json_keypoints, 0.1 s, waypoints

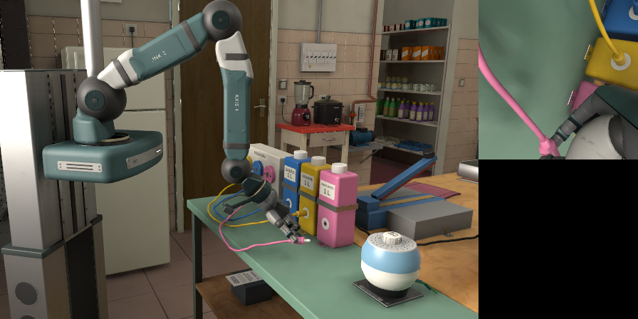R 537 81 59, 65 -46 -61, 31 89 -34, 5, tips 16 33 123, 15 60 125, 6 44 63. Base. Camera 605 -914 488, -21 95 -22, 98 22 1
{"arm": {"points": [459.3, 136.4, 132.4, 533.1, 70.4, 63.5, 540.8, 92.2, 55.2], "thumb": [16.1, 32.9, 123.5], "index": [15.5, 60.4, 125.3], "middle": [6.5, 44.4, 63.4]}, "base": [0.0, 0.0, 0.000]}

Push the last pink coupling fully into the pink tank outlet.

{"arm": {"points": [449.8, 174.0, 131.5, 544.0, 124.0, 75.5, 544.0, 140.6, 64.3], "thumb": [18.5, 56.7, 113.4], "index": [20.6, 35.8, 115.0], "middle": [6.4, 44.4, 63.3]}, "base": [0.9, -0.1, -0.001]}
